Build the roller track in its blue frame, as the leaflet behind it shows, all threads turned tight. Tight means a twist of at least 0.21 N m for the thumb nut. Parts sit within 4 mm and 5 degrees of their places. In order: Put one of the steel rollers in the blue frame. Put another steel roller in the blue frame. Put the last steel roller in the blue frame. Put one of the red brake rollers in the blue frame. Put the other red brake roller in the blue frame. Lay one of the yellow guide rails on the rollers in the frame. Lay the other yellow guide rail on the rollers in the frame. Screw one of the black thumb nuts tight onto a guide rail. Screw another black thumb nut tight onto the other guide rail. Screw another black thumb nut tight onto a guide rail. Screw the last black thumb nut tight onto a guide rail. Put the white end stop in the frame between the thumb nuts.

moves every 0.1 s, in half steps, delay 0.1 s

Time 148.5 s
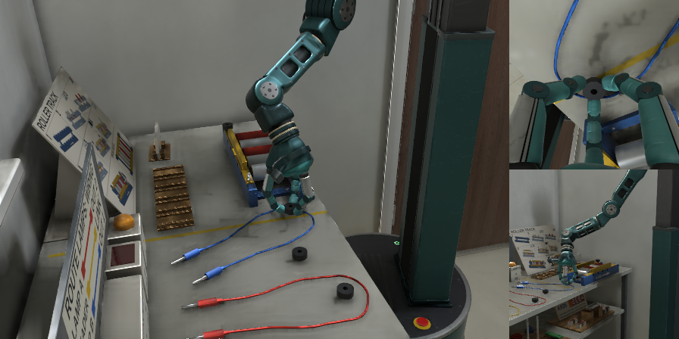C527 R512640481500600500434500575024t500480652i517510652m482510652e539546535

R501450501e504462504
R500460500e497454497
R500476500e490456490
Re493478493
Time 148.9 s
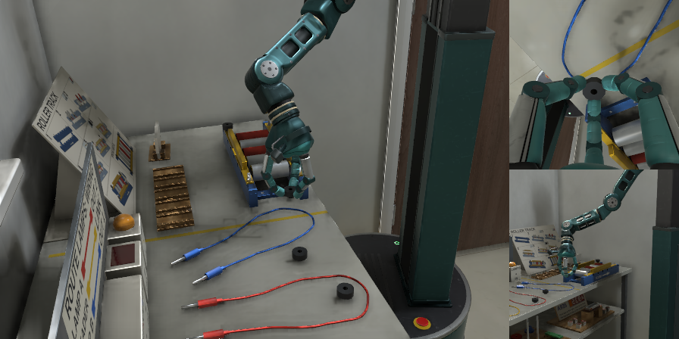C527 R512630481500600500434500575024t500480652i517510652m482510652e539536535

hold
hold
hold
hold
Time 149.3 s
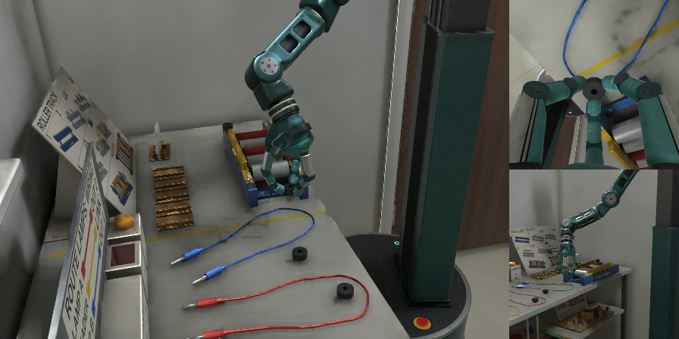C527 R512630481500600500434500575024t500480652i517510652m482510652e538536535

R500474508497490503500
R498452524494480508500
R498454552490460518500
R498468578486438525500
